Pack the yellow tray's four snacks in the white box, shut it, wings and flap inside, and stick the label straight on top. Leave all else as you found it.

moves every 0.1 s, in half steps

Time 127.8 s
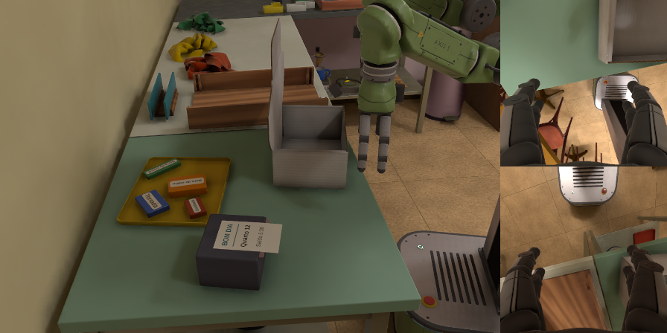C533 R574619544500600500480500402126t518426647i518574647m482574647r482426647e643584563 L553618446500600500520500598126t518574647i518426647m482426647r482574647e622583465

R503500501 L503498501t500499500i500501500m500501500r500499500
R500502500500500504500t500506500i500494500m500494500r500506500 L486502494503502501500t500494500i500506500m500506500r500494500
R499508498498498510500t500512500i500489500m500489500r500511500 L462508481504504500500t500488500i500512500m500512500r500488500
R494510487495490513500t500511500i500489500m500489500r500511500 L456512455504506500500t500489500i500512500m500512500r500488500
R487510473496478515500t500509499i500489499m500489499r500511499 L467512423505510502500t500491500i500511500m500511500r500489500
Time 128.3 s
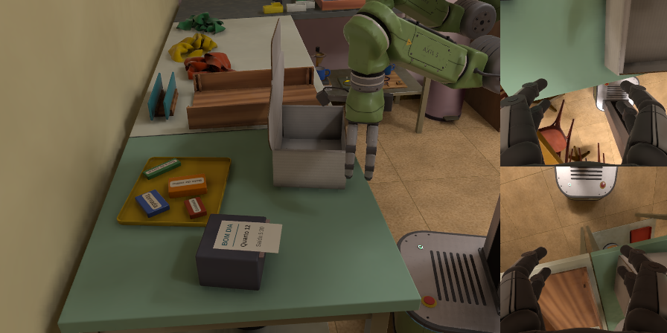C533 R573621542493600498485497401109t518438647i518562647m482562647r482438647e645589563 L545620439501600503524497597107t518562647i518439647m482439647r482561647e615584462

R481504460499468512500t500506500i500489500m500489500r500511500e492514493 L501508406504510503500t500494500i500511500m500511500r500489500
R478496451502460508500t500505500i500489500m500489500r500511500e480492486 L541502402499508503500t500495500i500511500m500511500r500489500
R478490451504458505500t500506500i500488500m500488500r500512500 L571496409496508502500t500495500i500511500m500511500r500489500
R482490458505460502500t500507500i500489500m500489500r500511500 L584494421494506501500t500493500i500511500m500511500r500489500
R486490467502468499500t500508500i500489500m500489500r500511500 L578492433493504499500t500492500i500511500m500511500r500489500
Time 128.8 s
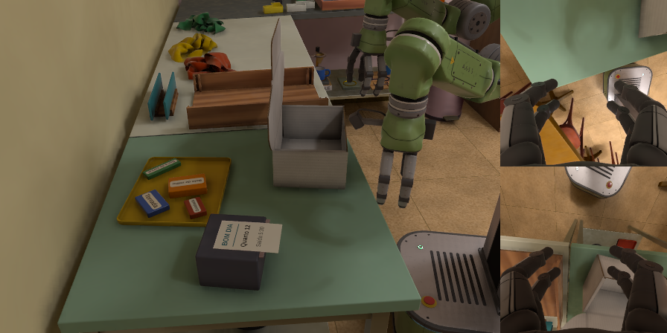C533 R566620530489599498521500402082t518448647i518545647m482545647r482455647e639588559 L559621414499600502531498595082t518552647i518455647m482455647r482545647e617585456

R489492477500478500500t500508500i500488500m500488500r500512500 L564494449495504498500t500491500i500512500m500512500r500488500
R494496487500488500500t500508500i500488500m500488500r500512500 L542496468t500491500i500512500m500512500r500488500
R500498496t500509500i500488500m500488500r500512500 L518496487497500499500t500491500i500511500m500511500r500489500
R502498499500498500500t500509500i500488500m500488500r500512500 L506498499t500492500i500505500m500505500r500495500
Rt500511500i500488500m500488500r500512500 Lt500490500i500504500m500504500r500496500
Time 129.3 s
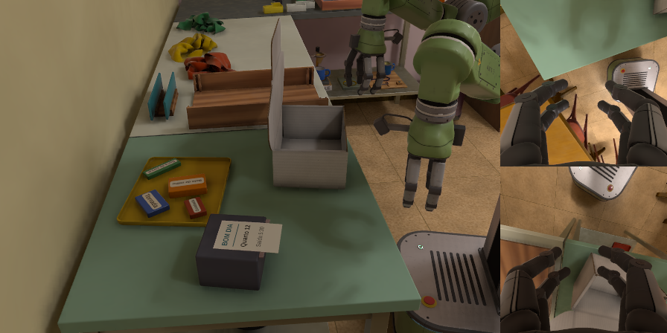C533 R565619527490599497529500404051t518461647i518528647m482528647r482472647e636586557 L566620408500600500532500595054t518539647i518468647m482468647r482532647e620585455

Rt500512500i500494500m500494500r500506500 Lt500499499
Rt500512500i500494500m500494500r500506500 Lt500490498i500518496m500518496r500482496
R504498503t500512500 Lt500497500i500501500m500501500r500499500
Rt500504499i500491498m500491498r500509498 L503496501t500496500i500498500m500498500r500502500
R504498503t500515494i500475490m500475490r500525490 L504496503t500498501
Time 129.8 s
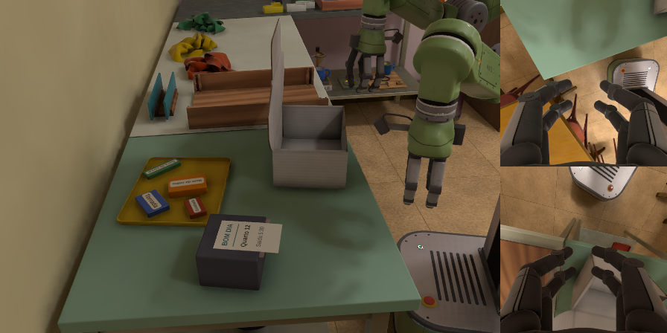C533 R565619527490599497529500404025t518477646i518518646m482518646r482482646e636586558 L566620408500600500532500595042t518531646i518473646m482473646r482527646e620585455

Rt500502500i500498500m500498500r500502500
Rt500510498i500491497m500491497r500509497
Rt500496503i500513505m500513505r500487505
B500501499
Ri500510503m500510503r500490503 B502506494
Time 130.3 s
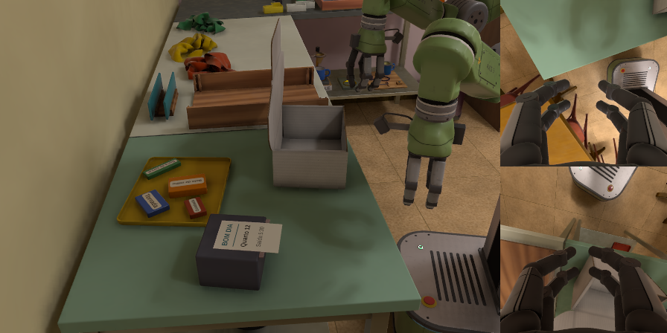C533 R565619527490599497529500404020t518481646i518517646m482517647r482483647e636586557 L566620409500600500532500595042t518529647i518471646m482471646r482529646e620585455

B505515485
B509526474
B512536465
B515544457
B517550452
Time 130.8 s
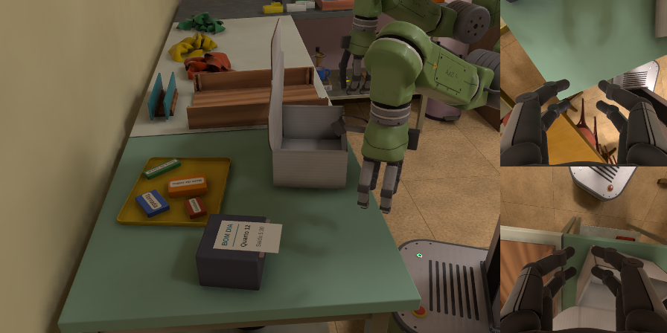C533 R558619524490599498517500401024t518480647i518520647m482520647r482480647e633586547 L544620406500600500544500590042t518529647i518471646m482471646r482529646e606585447

B519554447
B519555445
B519554445
B519553447
B518549451
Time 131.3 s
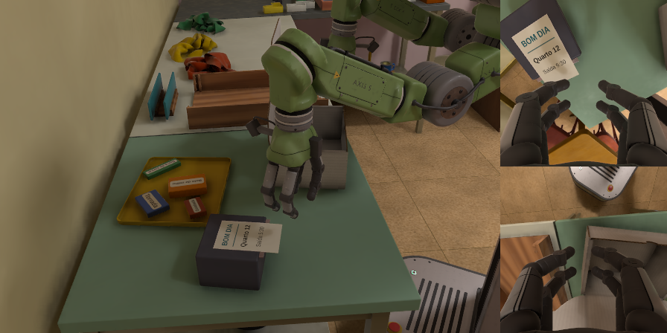C533 R544619519490599500497500400024t518480647i518520647m482520647r482480647e623586527 L507620407500600500561500579042t518529647i518471646m482471646r482529646e576585435

B515544456
B512536464
B509526474
B505517483
hold
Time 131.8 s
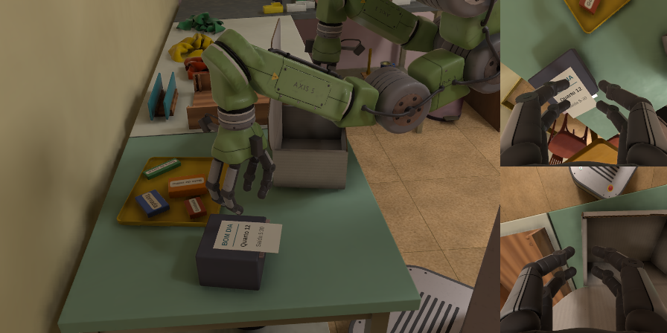C533 R537619519490599501486500401024t518480647i518520647m482520647r482480647e615586516 L487620411500600500569500572042t518529647i518471646m482471646r482529646e558585431

hold
R505498502
hold
hold
hold
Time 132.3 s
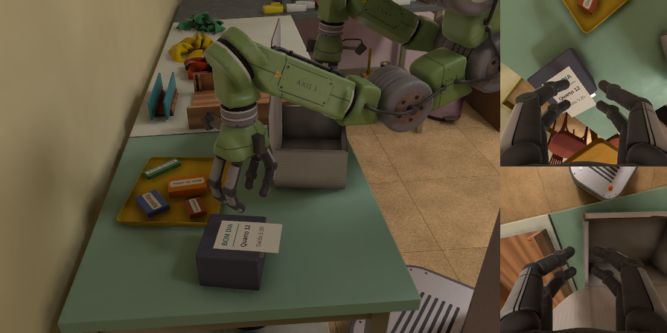C533 R537619519490599501486500401024t518480647i518520647m482520647r482480647e615586516 L488620411500600500569500572042t518529647i518471646m482471646r482529646e557585430

hold
hold
hold
hold
R503526496500500504500
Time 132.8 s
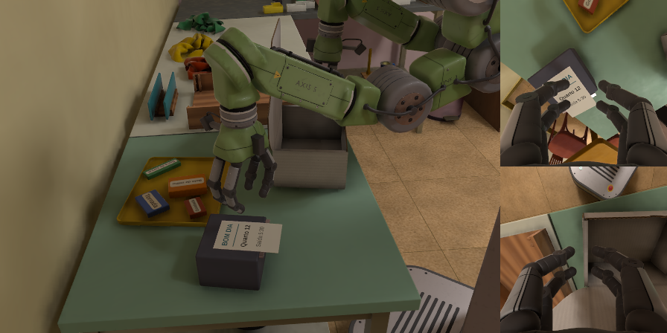C533 R537619519489599501486500401024t518480647i518520647m482520647r482480647e615586516 L488620411500600500569500572042t518529647i518471646m482471646r482529646e557585430

R501554493500500509500
R502564495501500502500
R504558498500500496500
R502536499500500496500
R503512501
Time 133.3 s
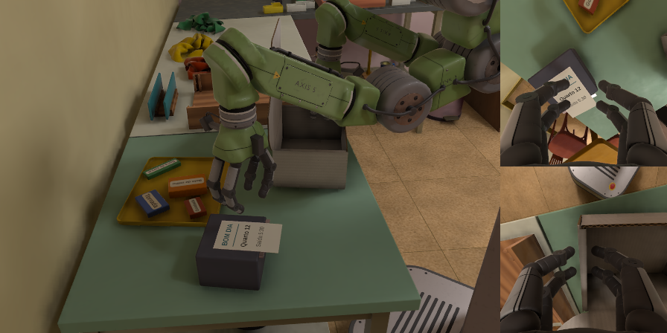C533 R537633518490599502486500401024t518480647i518520647m482520647r482480647e617595516 L488620411500600500569500572042t518529647i518471646m482471646r482529646e557585430

hold
hold
Rt500503500i500497500m500497500r500503500 L496502506500502500500
Rt500505500i500495500m500494500r500506500 L489506514500506500500
Rt500505500i500495500 L481510525500510500500
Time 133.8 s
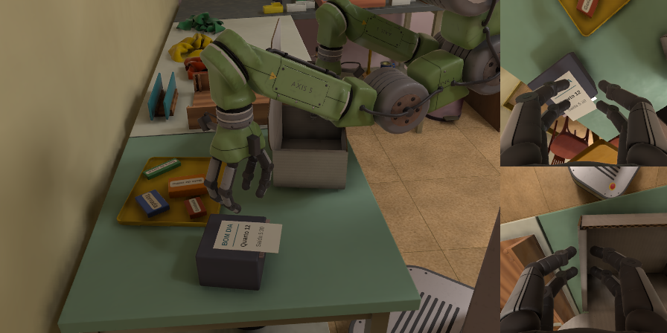C533 R537633518490599502486500401017t518483647i518517647m482516647r482484647e617595516 L486621413500600500571500570042t518529647i518471646m482471646r482529646e556586431

Rt500505500i500495500m500494500r500506500 L475512530500512500500e483504506
Rt500505500i500495500m500494500r500506500 L471516536500512500500e481500507
R504500500500502500500t500505500i500495500 L468516540501514502500e480498510
R506500499500510500500t500503499i500495498m500495498r500505498 L467516541501516502500e480496510
R509500500500520500500t500505497i500491496m500490495r500509495 L465518542499516503500e478496509
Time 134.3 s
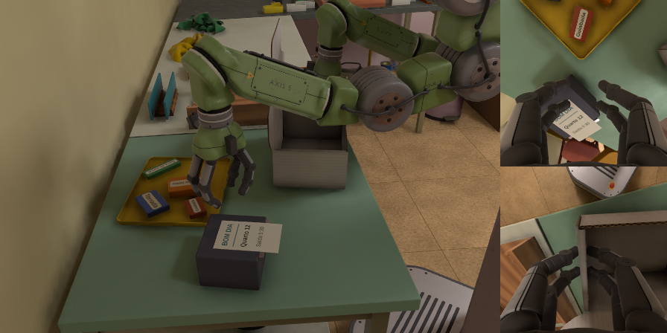C533 R537633518490599502481500402007t518488647i518511647m482512647r482489647e617595516 L477626423501600500580499560042t518529647i518471646m482471646r482529646e551585432

R513500500500532500500t500508496i500488494m500486493r500513494 L465518542499516503500e476498510
R515498499500542500500r500511495 L467518541501516502500e471502510
R515496495498546501500t500509496i500491496 L467516541501516502500
R513498491498550501500 L465518542501516502500
R511498486500552500500 L465518542501516502500
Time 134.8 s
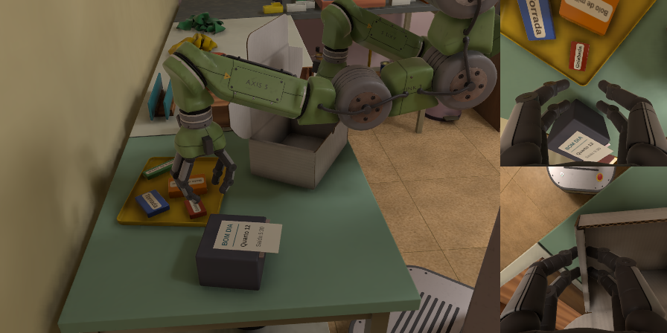C533 R541633517491599506443500418005t518489646i518510646m482511646r482490646e619597515 L467632434500600500588500547042t518529647i518471646m482471646r482529646e543586435

R507498483500550500500 L466518539501514502500
R504498480500548500500 L468514535499514503500
R502500481500544500500 L474512533501514502500
R499500485500534500500 L479510526501510502500
R499498489500524500500e492492497 L487506520500506500500
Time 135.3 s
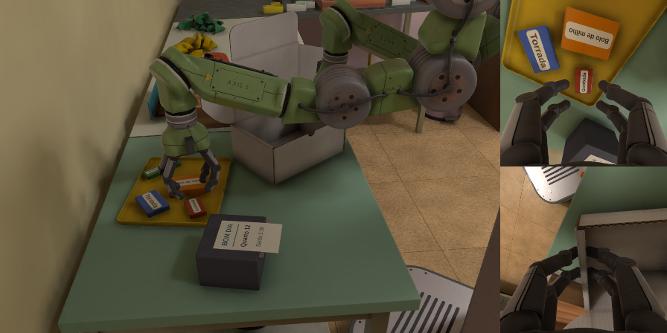C533 R541633512494599509416500445005t518489646i518510646m482511646r482490646e616598514 L459636443500600500593500537042t518529647i518471646m482471646r482529646e535586439

R502498495500514500500e497488499 L495502509e491504504
hold
hold
L503496501
Rt500506498i500493497m500490496r500508497 L503502501
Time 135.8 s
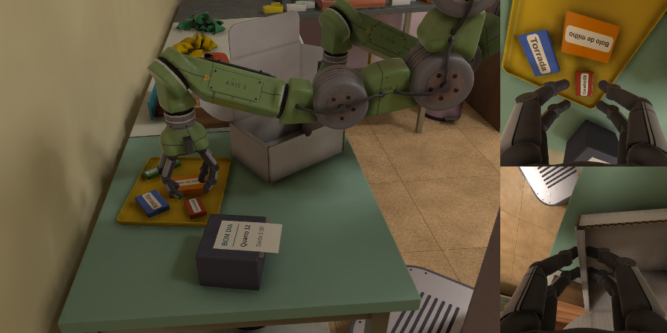C533 R541633511495599509414500449005t518489646i518510646m482511646r482490646e616597513 L458636443500600500593500537042t518529647i518471646m482471646r482529646e534587439

Rt500502499i500498499m500496499r500503499 L503520501
Rt500499500i500501500m500501500r500499500 L504536500
Rt500499500i500501500m500501500r500499500 L504542500
Rt500498500i500502500m500502500r500498500 L504540500
Rt500498500i500502500m500502500r500498500 L504534498
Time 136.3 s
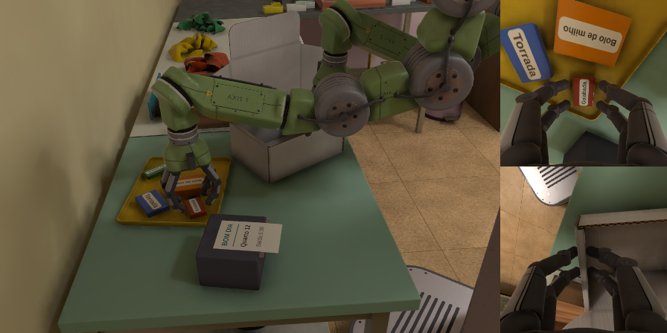C533 R541633511495599509414500449010t518486646i518512646m482513647r482488646e616597513 L459646443501600500593499537042t518529647i518471646m482471646r482529646e535591439

Rt500494500i500506500m500506500r500493500 L504528500
Rt500494500i500508500m500507500r500492500 L503516501
Rt500495500i500507501
hold
Rr500498500
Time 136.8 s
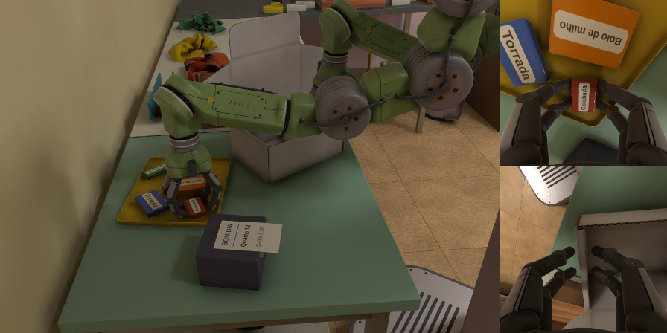C533 R541633511495599509414500449024t518480646i518520647m482520647r482480646e616597513 L459649443500600500593500537042t518529647i518471646m482471646r482529646e535592439

R502496499i500501500 Lt500497500i500502500m500502500r500498500
R502476499 Lt500495500i500504500m500504500r500495500
R504454500 L502498499t500495500
R516440501498500505500 Lt500499500i500501500m500501500r500499500
R533440499498500510500 Lt500496499i500505499m500505499r500496499
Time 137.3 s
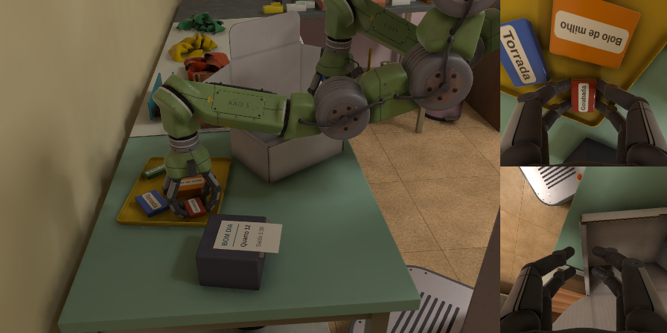C533 R543623511492599508414497449025t518480646i518521647m482521647r482479646e617592514 L458649443500600500593500537036t518526647i518473646m482474646r482526647e535592439

R564458498500500518500e585488510 Lt500494498i500508498m500508498r500492498
R588480497499500525500e622512514 L504494500
R584490499499500525500 L504472500t500494498i500509498m500508498r500492498
R563496501498500519500 L507448505499504503500
R533498499 L519432522496524502500
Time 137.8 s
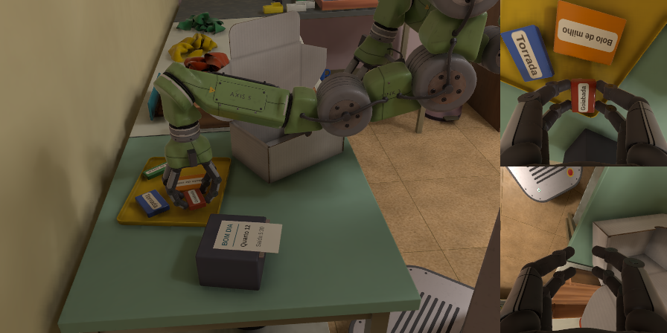C533 R560618511473596507417480449025t518480646i518521647m482521647r482479646e642595517 L460642444499600500594501533034t518524646i518474646m482475646r482525646e536591439

L538432541494544501500
L551436560494560501500
L562442568491572500500
L567448569490574498500
L570450570490574498500
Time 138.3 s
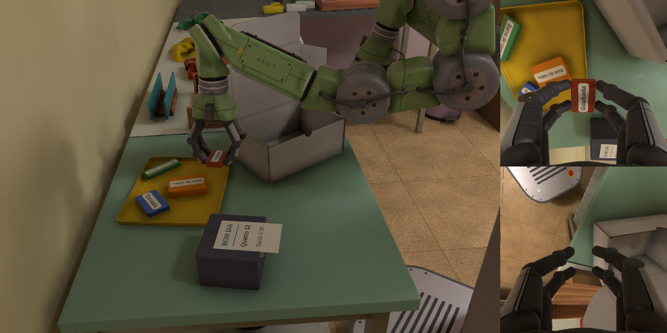C533 R560618511473596507416481449025t518480646i518521647m482521647r482479646e643596517 L474626460496600493597502474034t518524646i518474646m482475646r482525646e547587444

L571456572492568497500
L571464572496562495500
L574474573498554496500
L576482574501546497500
L579490575505538497500
